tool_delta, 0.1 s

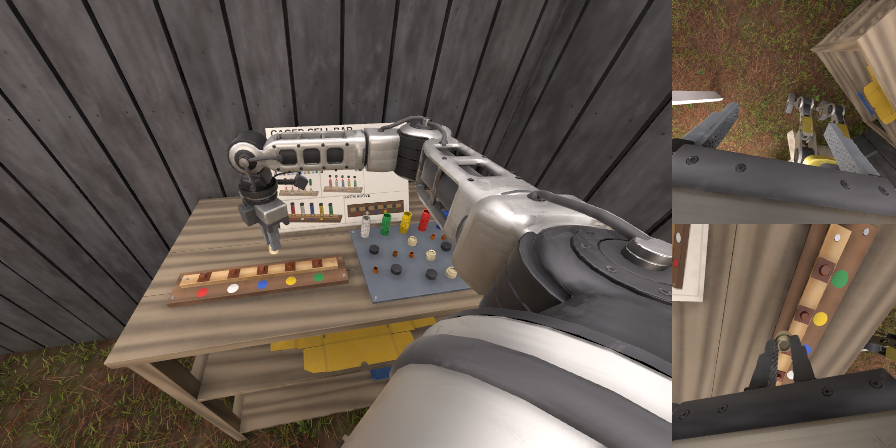R -145 351 377, 1 100 0, 67 0 -75, 17. L -446 119 -99, 0 100 0, 72 0 69, 110. Base. Head -44 38. Camera 438, 0 62 78, 100 0 0

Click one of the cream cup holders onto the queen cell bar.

R452477500501500500483 L500500500 B500500500 E501500
